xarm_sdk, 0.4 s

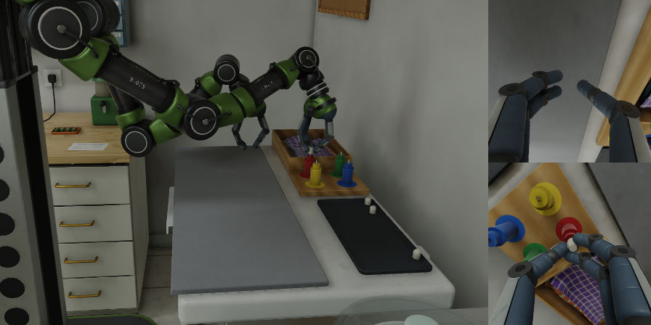R 693 2 104, -12 -3 -99, -86 50 9, 0, tips 0 -9 145, 12 13 146, -12 -1 143. L 530 122 80, 0 0 -100, 100 1 0, 19, tips 0 18 145, 12 -17 146, -12 -17 146. Base. Camera 342 -1245 513, 12 93 -34, 99 -12 2
right.set_servo_cartesian([692.9, 1.8, 103.8, 175.0, -4.7, -120.0])
right.set_gripper_position(0)
right.move_thumb(0.0, -9.2, 144.9)
right.move_index(11.5, 12.7, 145.9)
right.move_middle(-11.5, -0.7, 142.9)
left.set_servo_cartesian([530.2, 122.3, 80.0, 179.9, 0.0, 90.7])
left.set_gripper_position(125)
left.move_thumb(0.0, 18.4, 145.0)
left.move_index(11.5, -17.3, 146.1)
left.move_middle(-11.5, -17.3, 146.1)
base.move(0.0, 0.0, 0.0)

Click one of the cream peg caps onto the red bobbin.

right.set_servo_cartesian([693.0, 1.4, 97.5, 175.0, -4.7, -120.0])
right.move_thumb(0.0, 1.1, 140.7)
right.move_index(11.5, -4.7, 137.4)
right.move_middle(-11.5, -2.4, 141.9)
left.set_servo_cartesian([530.2, 122.4, 80.1, 179.9, -0.1, 90.7])
left.set_gripper_position(130)
left.move_thumb(0.0, 18.5, 145.0)
left.move_middle(-11.5, -17.3, 146.0)
base.move(0.0, 0.1, 0.0)
